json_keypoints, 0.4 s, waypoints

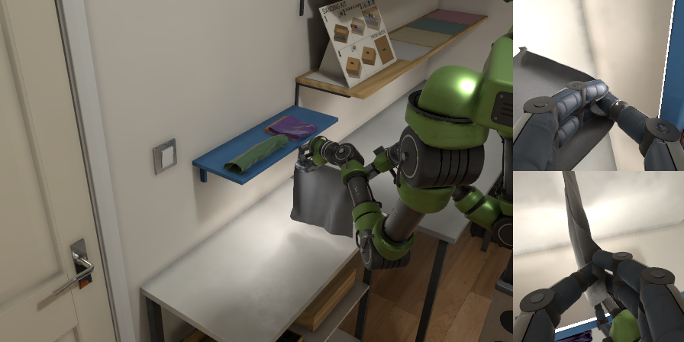R 454 -195 270, 64 31 -70, -22 95 21, 0, tips 0 -5 146, 12 4 147, -12 4 148. L 647 -166 271, 69 -15 -71, 68 -22 70, 0, tips 0 6 146, 12 -2 146, -12 -4 148. Camera -189 1071 1093, 55 -67 -50, -76 -64 1
{"right": {"points": [376.6, -231.4, 354.9, 455.9, -204.3, 268.4, 451.4, -185.3, 272.5], "thumb": [0.0, -4.6, 146.4], "index": [11.5, 3.8, 147.3], "middle": [-11.5, 3.9, 147.9]}, "left": {"points": [564.8, -148.2, 356.4, 654.1, -168.5, 278.2, 640.6, -164.0, 264.2], "thumb": [0.0, 6.1, 146.0], "index": [11.5, -1.8, 146.3], "middle": [-11.5, -3.7, 147.6]}}

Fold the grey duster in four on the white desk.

{"right": {"points": [375.9, -231.6, 354.2, 454.9, -204.0, 267.6, 450.7, -185.0, 272.2], "thumb": [0.0, 8.7, 140.0], "index": [11.5, -6.1, 142.8], "middle": [-11.5, -8.2, 142.6]}, "left": {"points": [566.3, -159.6, 353.9, 656.6, -179.4, 276.7, 643.3, -174.5, 262.5], "thumb": [0.0, -7.1, 139.5], "index": [11.5, 6.3, 142.7], "middle": [-11.5, 7.3, 142.5]}}
